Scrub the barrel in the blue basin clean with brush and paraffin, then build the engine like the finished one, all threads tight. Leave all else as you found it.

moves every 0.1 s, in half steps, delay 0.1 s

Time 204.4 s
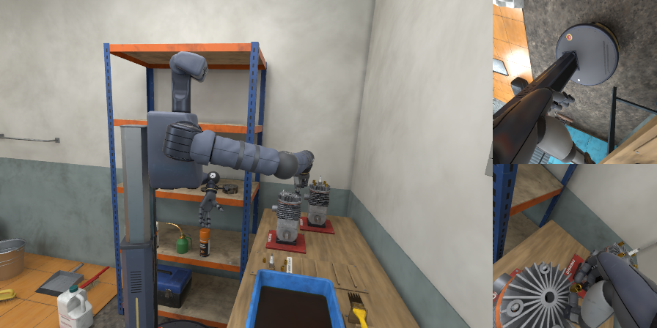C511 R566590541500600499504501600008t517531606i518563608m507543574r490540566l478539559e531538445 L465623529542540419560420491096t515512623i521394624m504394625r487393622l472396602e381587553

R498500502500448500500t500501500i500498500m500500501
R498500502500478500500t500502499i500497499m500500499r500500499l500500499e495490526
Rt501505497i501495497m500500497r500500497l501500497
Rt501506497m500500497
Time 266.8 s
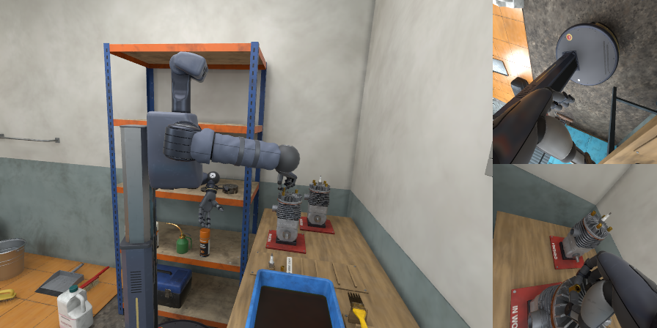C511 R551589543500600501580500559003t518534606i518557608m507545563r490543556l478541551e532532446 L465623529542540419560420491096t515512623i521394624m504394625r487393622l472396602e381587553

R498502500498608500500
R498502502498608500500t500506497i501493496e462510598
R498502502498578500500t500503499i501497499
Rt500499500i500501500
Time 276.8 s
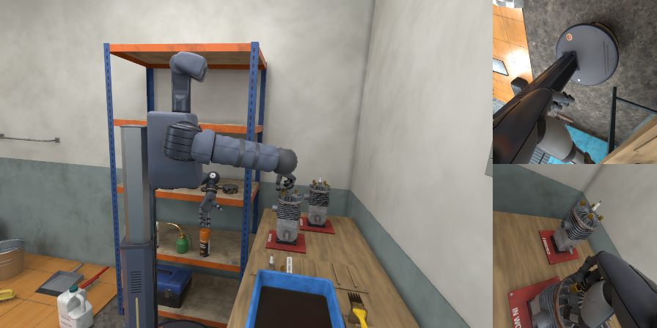C511 R551590543500600500581500559009t517530606i518564607m507544565r490542558l478541552e531535449 L465623529542540419560420491096t515512623i521394624m504394625r487393622l472396602e381587553

R500498502500412502500m500500506r500499505l500500503
R502498502502422502500m499500505r500500503l501500503
R502498502502426502500t500503500i500497500m499500504r500499504l501499504
R502498502502426500500t500505500i501495500
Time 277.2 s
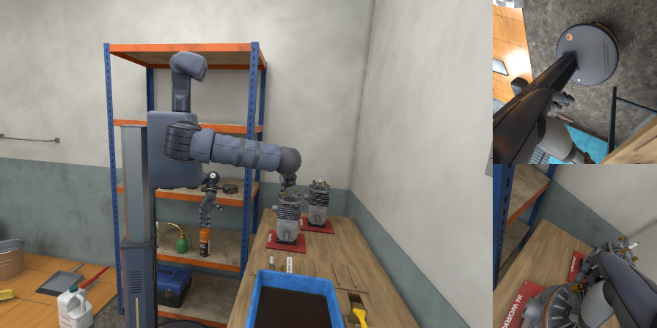C511 R550590543500600499535501594010t517530606i517564608m506544572r490541563l478540556e533533442 L465624530542540419560420492096t515512623i521394624m504394625r487393622l472396602e381587553

R500500502502426500500
R498500500500428500500t500502500i500499499
R498500502500452500500t500500499i500498499
R500500502500484500500t501502498i501496498m500500497r500501498l501500498
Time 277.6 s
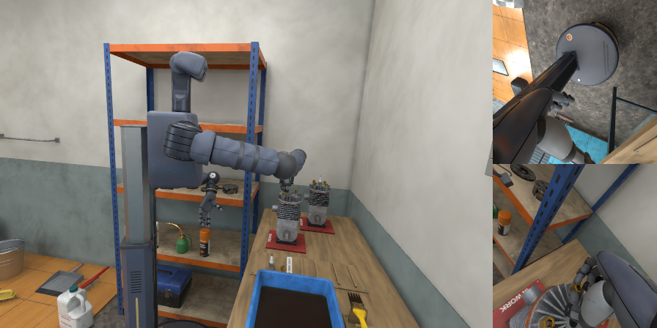C511 R550589543500600500481500598004t517533607i518561608m506544574r490540566l478539559e531538446 L465623529542540419560420491096t515512623i521394624m504394625r487393622l472396602e381587553

R500500500500524500500t501505497i501494497r500500497e505488480
R502500498500558498500m500500497r500500497l501500497
R500500498500572498500t500506498i500495498m500500497r500500497
R498500498500574500500m500500497r500500497l501500498e505490478
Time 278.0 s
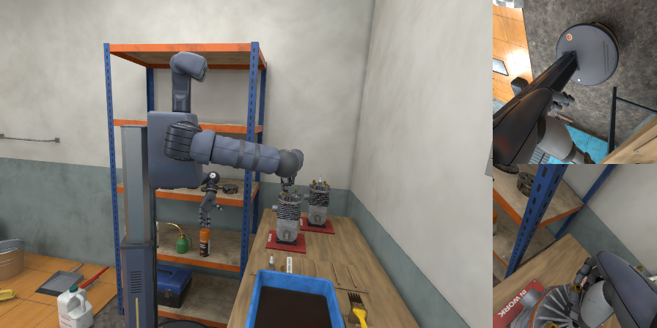C511 R551589544500600500502500600003t518534606i518559607m506544570r490540563l479539557e532536444 L465624530542540419560420492096t515512623i521394624m504394625r487393622l472396602e381587553

R498500498500574502500t500506498i501494498m500500497r500500497l500500498e498524492
R498500498500578500500i501493497m500500497r500500497l500500498e488556505
R500500498500590500500m500500497l500500498e485552525
R500500498500600500500t500505498i501494497m500500497r500501497l500501498
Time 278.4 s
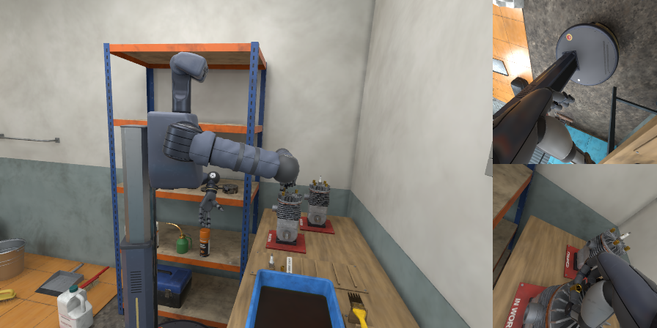C511 R551589543500600500556500583002t518534606i518559608m506544566r490540559l479540554e532540442 L465623530542540419560420491096t515512623i521394624m504394625r487393622l472396602e381587553

R498500498500606500500t500504498l500501498
R498500498498608500500t500503498i501495497m500501498e482490583
R498500500498610500500i501496498r500502499l500501499e476478593
R498500498498602500500t500502499i501497499m500501500r500501500e472472593
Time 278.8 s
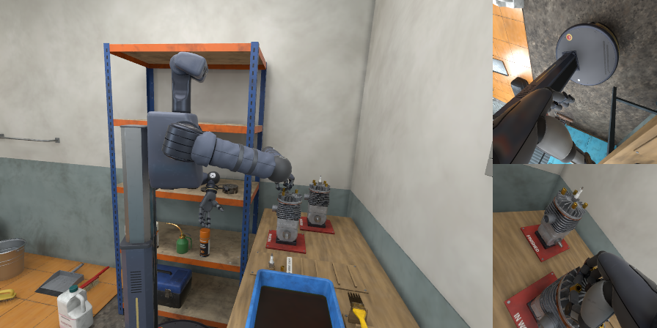C511 R551589543500600500598500518003t518534606i518558608m506545563r490541557l478541552e528543454 L465623530542540419560420491096t515512623i521394624m504394625r487393622l472396602e381587553

R498500498498564500500t500501500i500499500m500499501
R498500500498518500500t500499500i499501500r500499500l500499501
R500500498500460500500t500498500i499502500r500499500e519490465
R502500498500414502500t501497500i500503499
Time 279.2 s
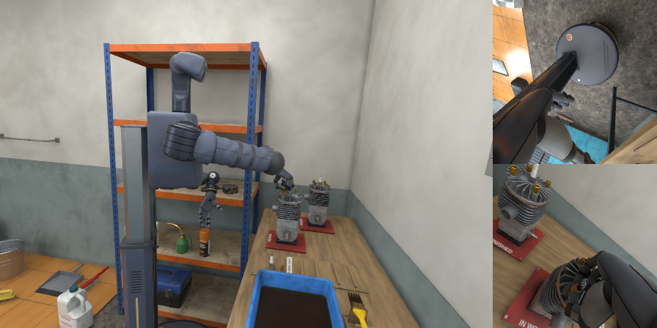C511 R550589544500600500599500484004t517533606i518560608m506544564r490541557l478541552e524540467 L465624530542540419560420492096t515512623i521394624m504394625r487393622l472396602e381587553

R502500496500394502500t500497500i499503500
R500500498500390500500i500503500m500500503r500499502l501500502e526490413
R500500500500392500500i500502500m500500506r500499506l501499504
R500500502500396500500m500500506l500499503e514480443
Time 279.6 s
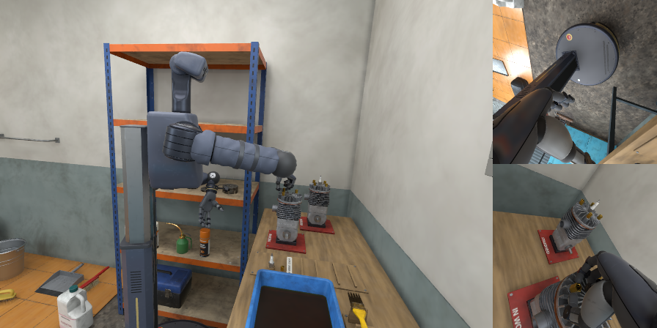C511 R551589543500600499581500558009t518530606i518563608m506544566r490540558l478540554e531537449 L465623529542540419560420491096t515512623i521394624m504394625r487393622l472396602e381587553

R500498502502406502500m500500506l500500502
R502496502502418502500m500500504r500500502l500500502
R502498502502424500500t500504500i500496500m500500503r500501503l501500504
R500500502502426500500t500505500i500495500
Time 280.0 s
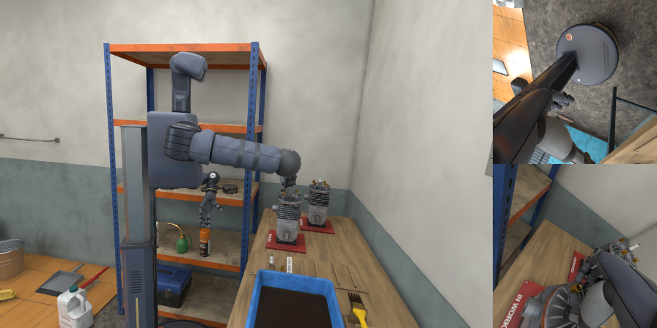C511 R550589543500600499533501594009t518530606i518564608m506543573r490539563l478539557e533535442 L465624530542540419560420491096t515512623i521394624m504394625r487393622l472396602e381587553

R498500502502424502500
R498500502502430502500t500499500i500499500
R500500502502458500500t500501498i500498498m500500499r500500499l500500499
R500500500500494498500t500504497i501496497m500500497r500500497l500500497
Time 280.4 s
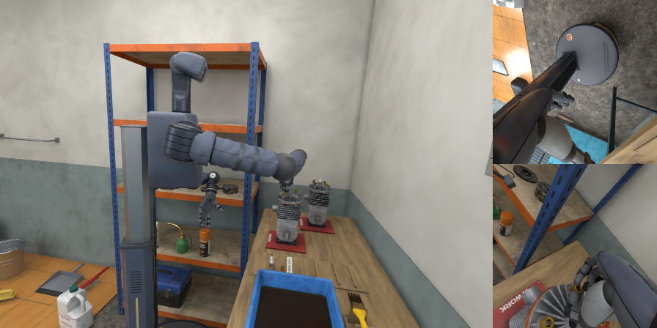C511 R550589544499600500476499597005t518532607i518560608m506543574r490540566l479539560e531540447 L465623529542540419560420491096t515512623i521394624m504394625r487393622l472396602e381587553

R500500498498532498500t500506497i501495497m500500497e507484476
R500498498500562500500t501506498i501494498m500500497r500500497l501500497
R500498498500572500500t500503499i500497499m500500497r499500497
R500500498500574500500m500500497l501501498e505484480
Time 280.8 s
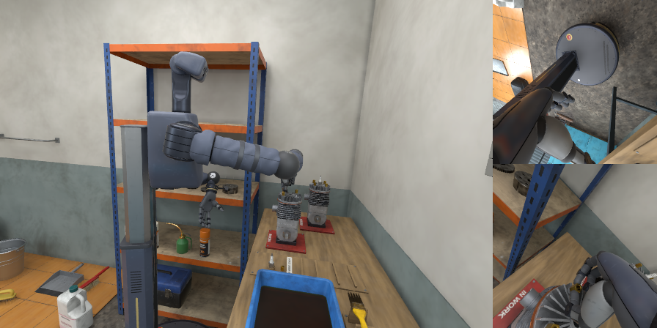C511 R551589544500600500505500600002t518534606i518559607m506543570r491540562l479539556e532537443 L465624530542540419560420492096t515512623i521394624m504394625r487393622l472396602e381587553

R500500498500576500500t500504498i501496498m500500497r500500497l500500498
R500500498500578500500i501495498m500500497l500500498
R500500500500586500500t500505498i501494497m500500497r500501497l500500498
R498500500500594500500m500500497l500501498
